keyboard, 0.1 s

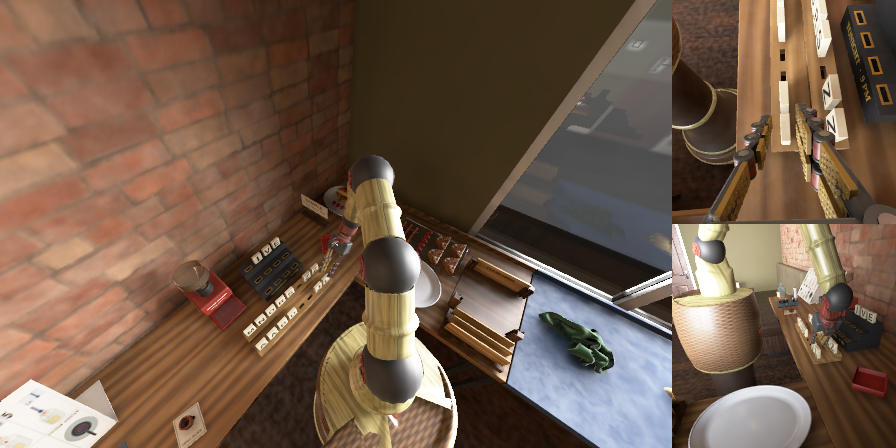R -41 933 514, -41 79 -46, -76 -1 66, 29. Base. Camera 1046, 0 76 65, 100 0 0

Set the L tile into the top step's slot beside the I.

> a2 f5 s1
